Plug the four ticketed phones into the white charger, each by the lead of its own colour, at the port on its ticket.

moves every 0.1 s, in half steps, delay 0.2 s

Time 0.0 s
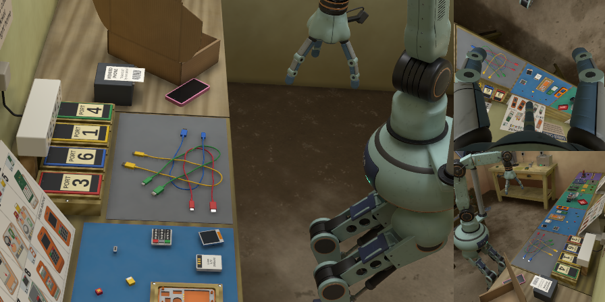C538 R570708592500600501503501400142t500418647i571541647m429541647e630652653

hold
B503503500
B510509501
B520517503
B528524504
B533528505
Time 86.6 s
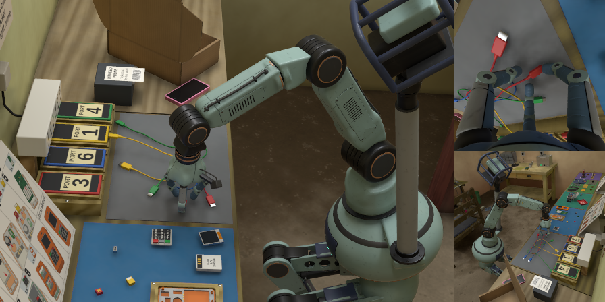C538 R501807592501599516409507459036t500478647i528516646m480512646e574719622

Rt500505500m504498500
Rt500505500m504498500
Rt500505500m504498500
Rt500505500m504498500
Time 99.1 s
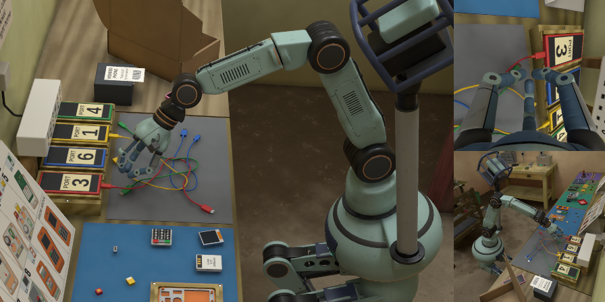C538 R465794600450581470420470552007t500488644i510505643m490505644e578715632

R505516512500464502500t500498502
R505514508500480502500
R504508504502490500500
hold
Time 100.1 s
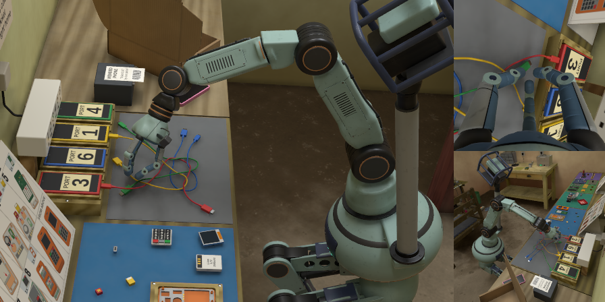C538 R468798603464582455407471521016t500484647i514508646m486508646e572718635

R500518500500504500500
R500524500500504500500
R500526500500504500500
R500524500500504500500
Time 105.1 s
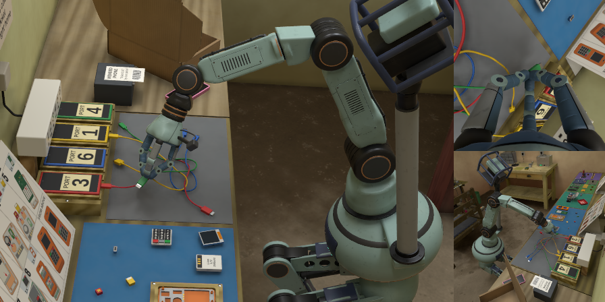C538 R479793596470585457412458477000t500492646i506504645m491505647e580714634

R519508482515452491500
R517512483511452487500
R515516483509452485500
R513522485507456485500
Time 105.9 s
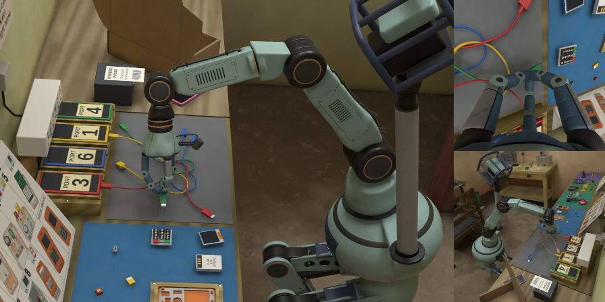C538 R488799589512593466447478418000t500492646i506504645m491505647e563725628

R500518500500498498500
R500512500
R500508500
hold
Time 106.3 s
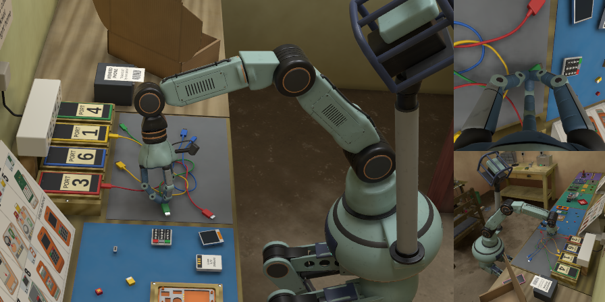C538 R488805588520593468453481414000t500492646i506504645m491505647e559730626

hold
hold
hold
Rt500501498i500499499m504498497
Rt500495500i505503501m497501499
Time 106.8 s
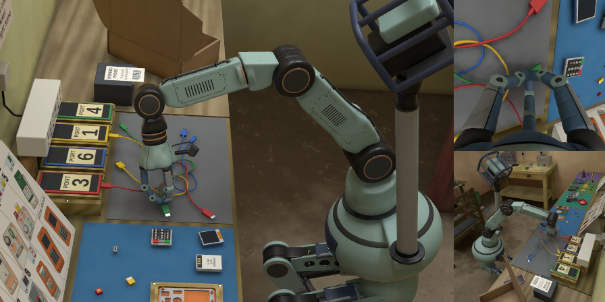C538 R488806588520593468452481414000t500492646i506504645m492505647e559730626

Rt500491500i509505501m493504500
Rt500491501
hold
Rt500498500
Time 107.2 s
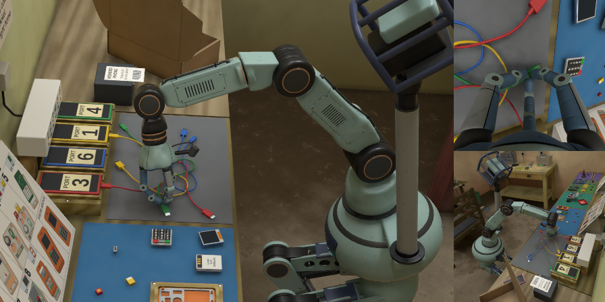C538 R488806588520593468452481414012t500486646i512507646m488507646e559730626

hold
hold
hold
R500498500
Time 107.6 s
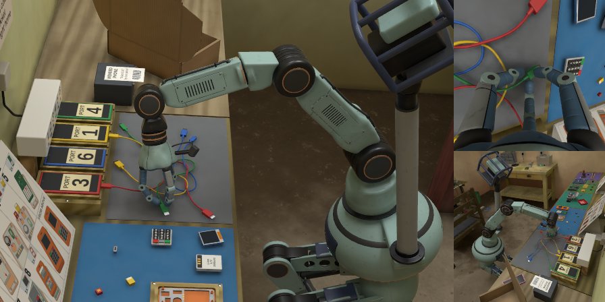C538 R488806588520593468452481414019t500482647i515509646m485509647e559730626

R500492500
R500484500
R500476500
R500472500
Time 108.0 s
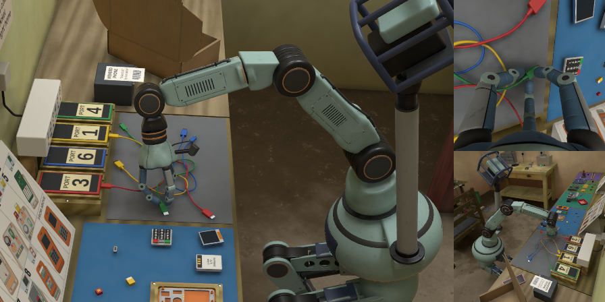C538 R488804588520593468452481414019t500482646i515509646m485509647e559729626

R500472500
R502478500
R500488500
hold
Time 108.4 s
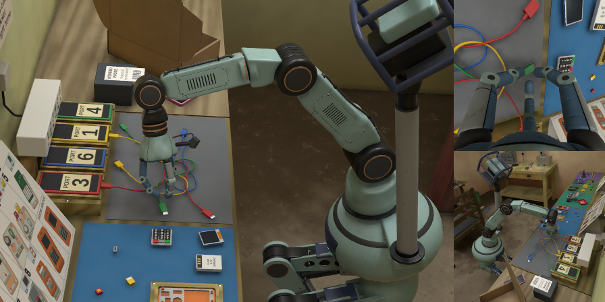C538 R488799588520593468452481414019t500482646i515509646m485509647e560729627

hold
Rt500501500m501499500
R496498504502504500500t500502499i497498499m504498498
R493496509504510498500t500506498i493496497m508495496
R485494515508522495500t500501500i500500501m499500500
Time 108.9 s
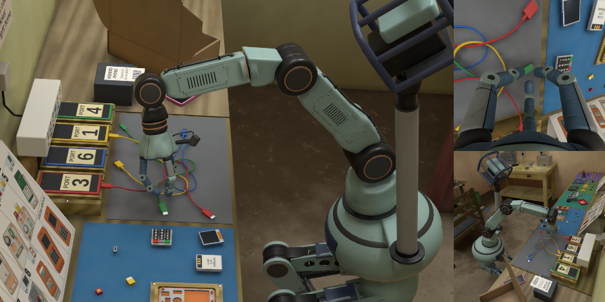C538 R488798588520593468452481414019t500482646i515509646m485509647e560729627

R480492522511534493500t500499501i502501501
R478492524518546495500m496502502
R478494522522552494500
R478494522522556496500
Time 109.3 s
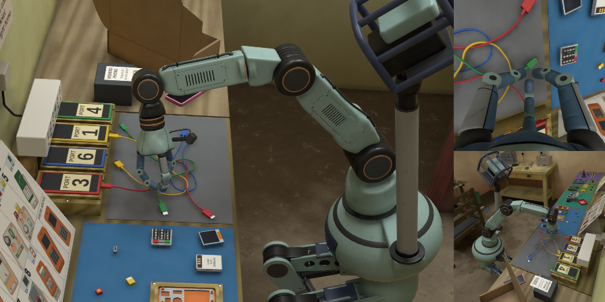C538 R485796591518594470439487422014t500485646i513507646m487507646e559730627

R478498522522556498500
R478498522520556500500
R478500522520558502500
R480498522518558502500
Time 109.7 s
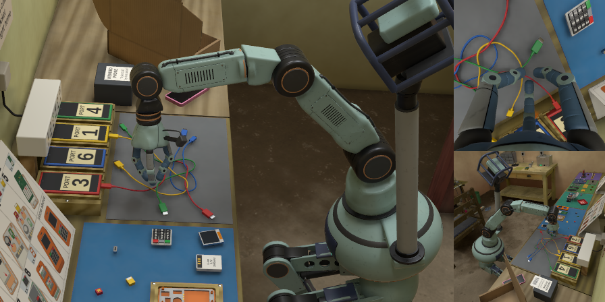C538 R480795596511597480412500453016t500484646i514508646m486508646e558730627

R480498520518558504500
R480500522517558507500
R480500522515558509500
R482500522515558513500
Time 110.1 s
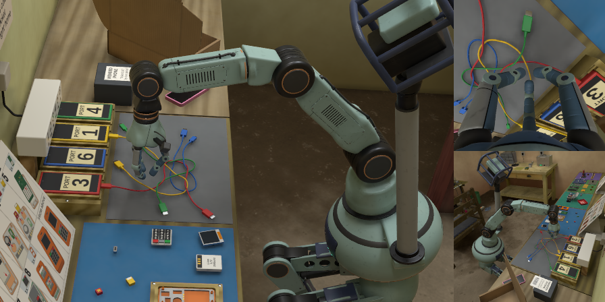C538 R475795602503600492400502495016t500484646i514508646m486508646e558730626

R482502522515558513500
R482500522511558515500
R482502522509556515500
R484502521509556517500
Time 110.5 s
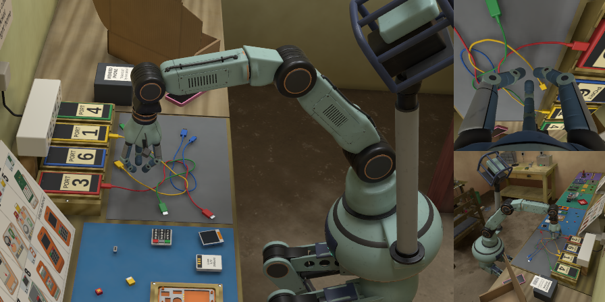C538 R471795607493600504408492538016t500484646i514508646m486508646e559729625

R482502522510558519500
R484502521508558521500
R484504519506556524500
R486504521504556526500
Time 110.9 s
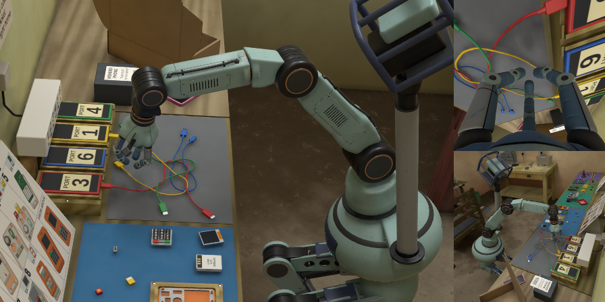C538 R466795612485597517435477572017t500484646i514508646m486508646e560729624

R486504521504554526500
R486504519502552528500
R486504519501552530500
R488504519501552532500
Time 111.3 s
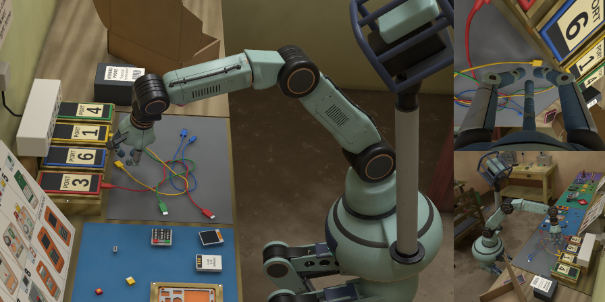C538 R463796617476593528475466591017t500484646i514508646m486508646e560728624

R488506519499552532500
R489510517497546530500
R491512515498536526500
R493510511500524518500
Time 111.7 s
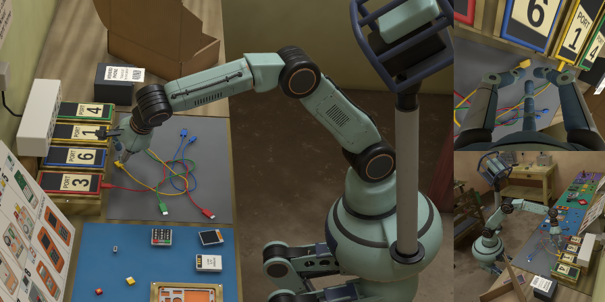C538 R460797622468586540520465592017t500484646i514508646m486508646e561728623

R495508506499514510500
R498506504498508504500
hold
R500500500
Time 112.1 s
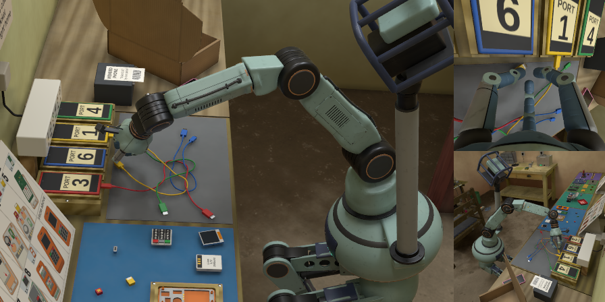C538 R458799624465582545542471586017t500484646i514508646m486508646e560729622

hold
R500502498
R502506496
R503510492
R505518486500498500500
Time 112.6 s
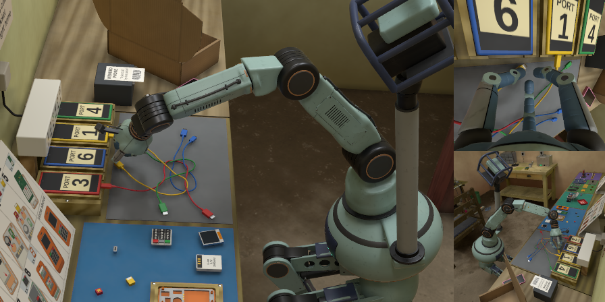C538 R458800624465582545544472585017t500484646i514508646m486508646e560729622

R507522483
R507518485
R505514490
R501508494
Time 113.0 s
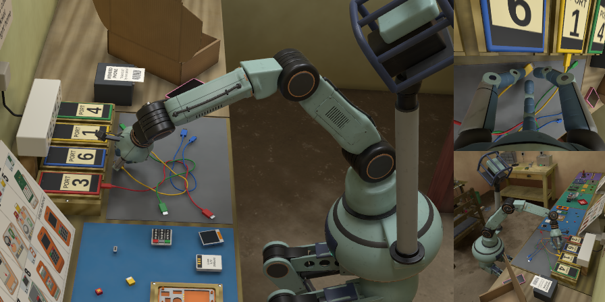C538 R459804621465582545543472586017t500484646i514508646m486508646e560729621

hold
hold
R502502502500498500500
R502504502500496500500
R502508502500494500500
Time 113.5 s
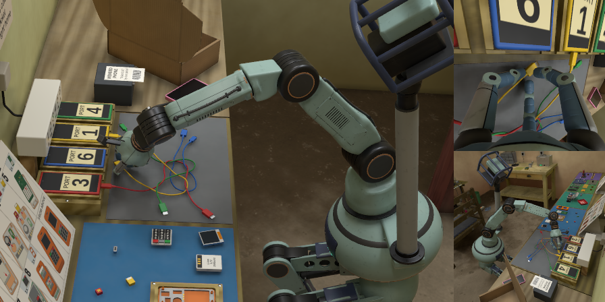C538 R459805620465582545543472586017t500484646i514508646m486508646e560730621

R502512502502494500500
R500512502500494500500
R500508500500496500500
R500504502500498500500
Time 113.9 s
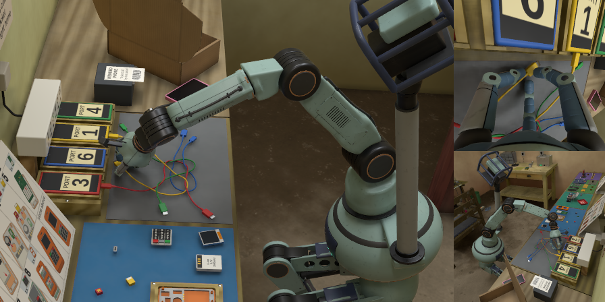C538 R460807621463582544540471587017t500484646i514508646m486508646e561729621

hold
hold
Rt500504500i496498500m504498500
hold
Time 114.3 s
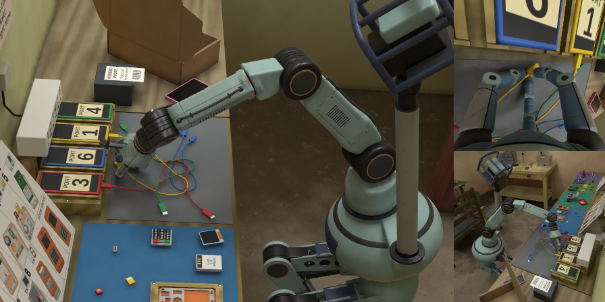C538 R460807621462582543538471588016t500484646i514508646m486508646e561728622

Rt500504500i496498500m504498500
Rt500504500i496498500m504498500
Rt500504500i496498500m504498500
Rt500504500i496497500m504497500
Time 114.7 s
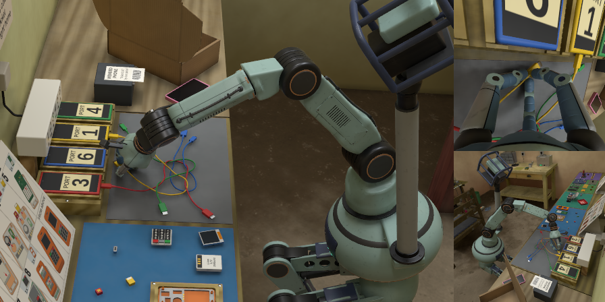C538 R460808621462582543538471588008t500489646i510506646m490506646e561728622

Rt500499500i498498500m500499500
Rt500505498i494496497m506496497
R500502500t500507497i492495495m509495495
hold
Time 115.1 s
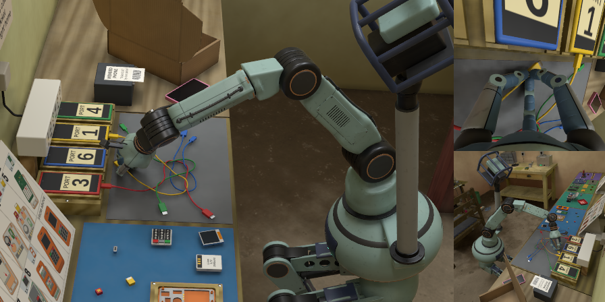C538 R460808621462582543538471588003t500490647i507504647m491505647e561728622

R500502500
hold
R500504500
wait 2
R500500500
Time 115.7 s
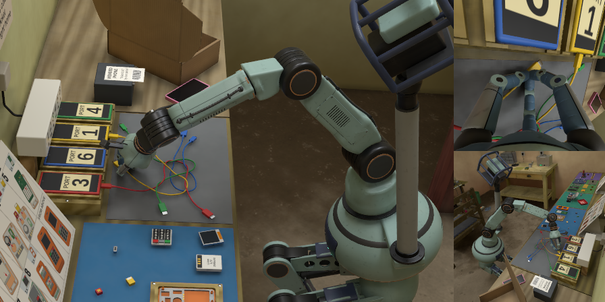C538 R460808621462582543538471588000t500493646i506504646m493504646e561728622

hold
hold
hold
R500502500506498505500t500504498i494497497
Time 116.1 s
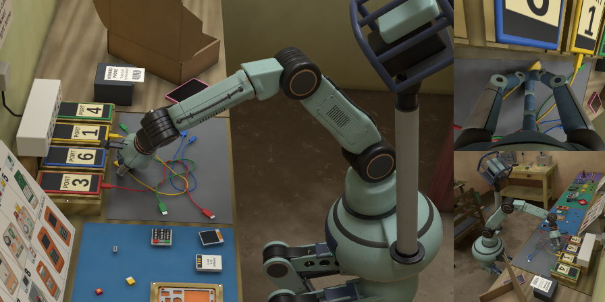C538 R460808621462582543538471588000t500493646i506504646m494504646e561728622

R500502500513496511500t500500499i498499498m502498498
R502502498515496513500t500495500i504502500m496502500
R502502498513496513500t500493500i506504500m494503500
R502500498509498509500t500494501
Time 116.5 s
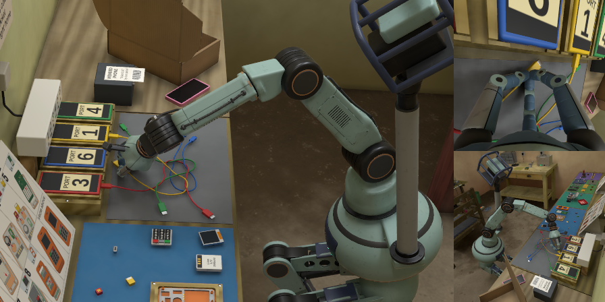C538 R460808621457577547538468587000t500492646i507504646m493504646e562728621

Rt500495501i504502501m496502501
Rt500496502
Rt500496501
Rt500503501i496498500m504498500
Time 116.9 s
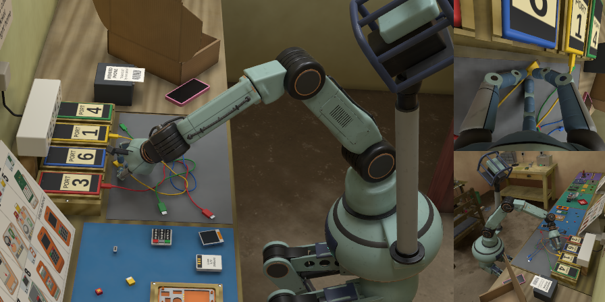C538 R460808621452572551539465585012t500487646i512507646m488507646e563727620

R498502502
Rt500504501i495498500m505497500
R500502502t500505500i495498500m504497500
Rt500505500i496497500m505497500
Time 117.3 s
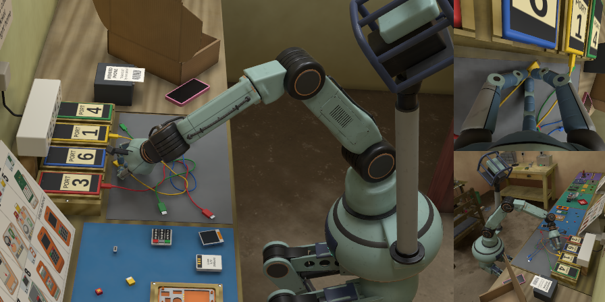C538 R460808621453572551539465585006t500489647i510506647m491506647e563727620

Rt500500499i495497500m501499500
Rt500499499i495497499
Ri494496499m501499498
Rt500504499i495497497m506496497
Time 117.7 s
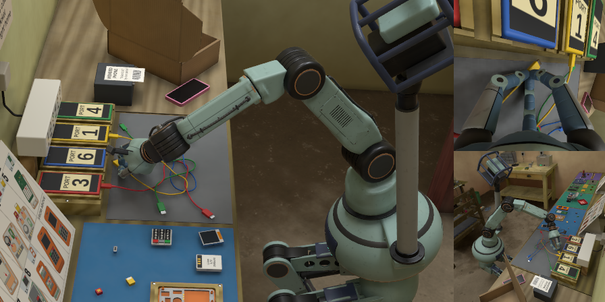C538 R460808621453572551539465585001t500491647i506504648m492505648e563727620

Rt500508497i492495494m510494494
hold
R500502500
R500502500i492496495m509495495
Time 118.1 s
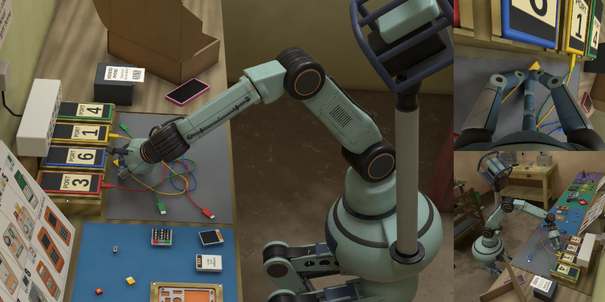C538 R460808621453572551539465585000t500492647i505503647m493504647e563727620

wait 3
R500498502
R498492502
R496486504500500498500
R493484507498500498500
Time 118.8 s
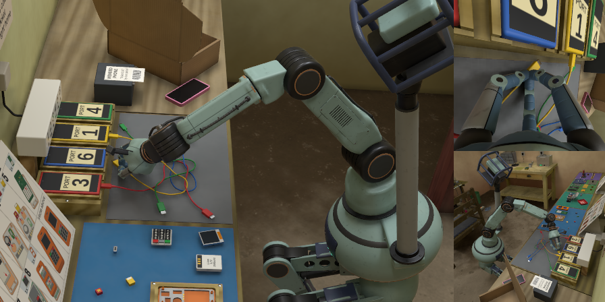C538 R460808621453572551539465585000t500492647i505503647m493504647e563727620

R489486511496500496500t500505498m508495496
R485490513494500495500t500506497i491495494m509495495
R487494513494498495500t500507496i489494493m511494494
R489496509496498496500t500509496i488494493m512494493
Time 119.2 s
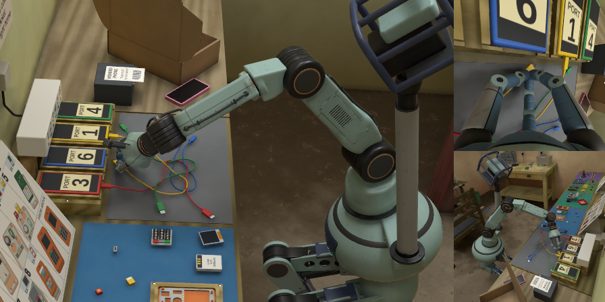C538 R458805623454574549538466586000t500492647i506503647m494503647e563727621

Rt500509495i487493492m513493492
Rt500510494i486492491m514492491
Rt500508496i489494493m511494493
Rt500502498i495497497m505497497
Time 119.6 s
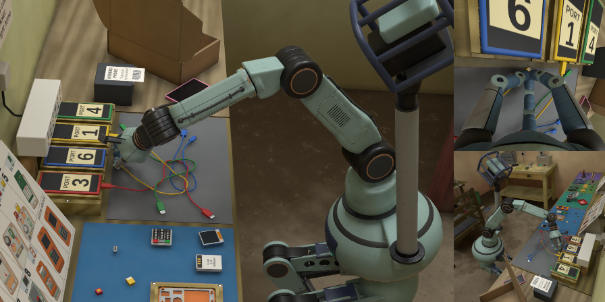C538 R457804624456577547536468587000t500493646i505503647m494503647e562728622

Rm504497497
R500504500t500503498i495497497
R500506500
R500508500
R500508500
R500508500i496497497
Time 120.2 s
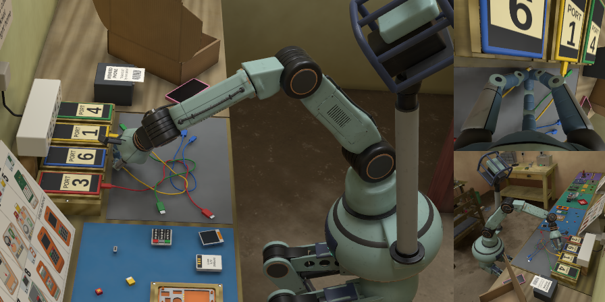C538 R457805624456576547536468587000t500491646i506502647m493503647e561728622

R500506500
R500500500t500505498i493496496m507496496
Rt500508496i488493493m511493493
Rt500511494i486492490m514492491
Rt500510494
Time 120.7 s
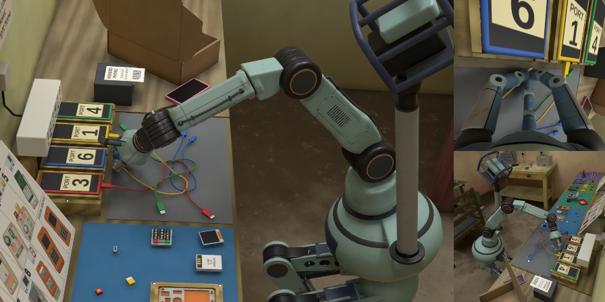C538 R456806624456576547536468587000t500492646i506502647m494503646e561728622

Rm513493491
Ri487493491
Rt500508495i488494492m511493492
R500502502t500501499i497499498m503498498
R500504502m502498498
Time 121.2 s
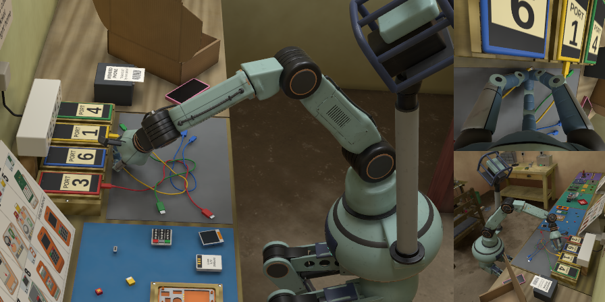C538 R457806624456576547536468587000t500492646i505502646m494502646e561728622

R502504500t500501499i497499498
Rt500503498i494497496m505496496
R504504500500498500500t500508496i489494493m511493493
R508504499500494500500t500510495i486492491m513492491
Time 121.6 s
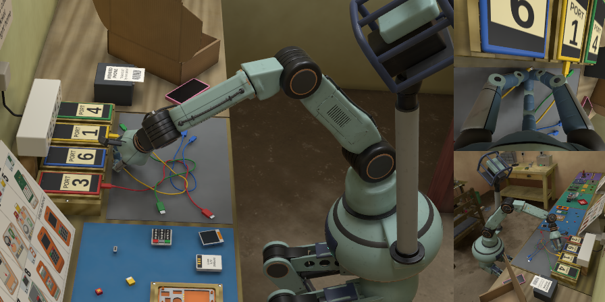C538 R457806624455576547536468587000t500491645i506503646m493503646e561728622

R514502499500492498500m513493492
R518502500500490498500m514493492
R520502500500488500500t500500502i499500501m501500501
R520502498500488500500m502500501
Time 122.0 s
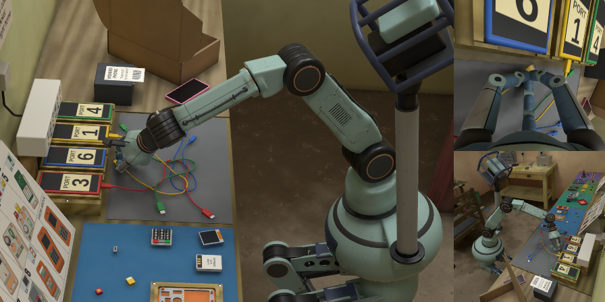C538 R459806624454577545532468589000t500493645i505503646m494502645e563726623

R520502498500488500500t500502501
R522502498500486500500t500502499i497498498m503499498
R522500500500486500500t500507497i490495495m509495495
R520502500500488500500t500511494i485492491m514492491
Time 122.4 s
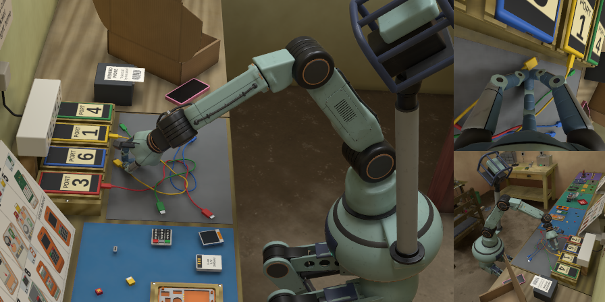C538 R463807624449576540524467592000t500492647i507504648m493504647e568722625

R516502499500490500500t500512493i484491489m516491490
R514502499500492498500t500511494i484491490
R510502499500494498500t500507496i489493493m510494494
Rt500502498i495497497m504497497
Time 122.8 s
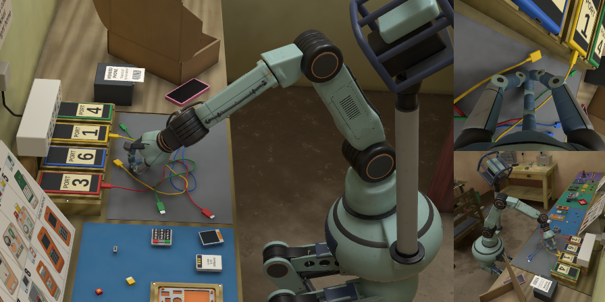C538 R467807623446576536515467593000t500493646i505503647m494503647e573718627

hold
Rt500503498i495497497
hold
R500500500500496500500i495497497
R500500500500490500500
